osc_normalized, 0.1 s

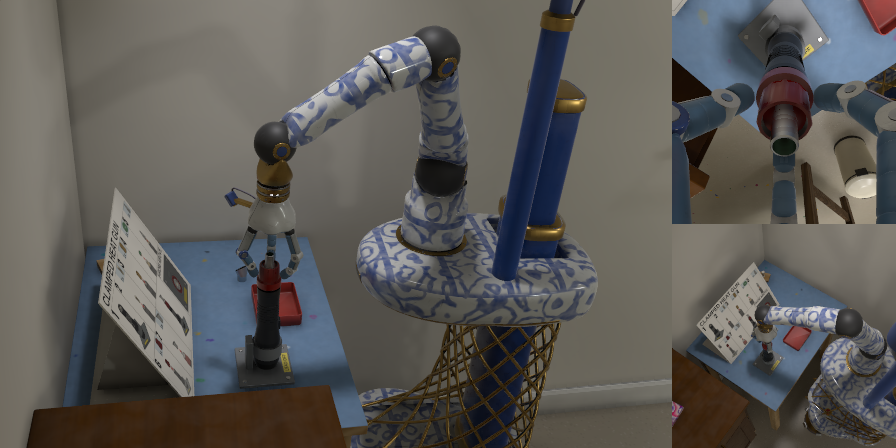R 438 221 246, 1 0 -100, -91 -40 -1, 48, tips 0 -32 147, 27 16 146, -28 16 147. Base. Camera 528 1419 1026, -15 -86 -49, -99 13 7

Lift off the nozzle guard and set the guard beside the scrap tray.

[0.000, 0.000, 0.000, 0.000, 0.000, 0.000, 0.40, 0.000, 0.027, 0.000, -0.030, -0.009, 0.000, 0.028, -0.020, 0.000, 0.000, 0.000, 0.000]
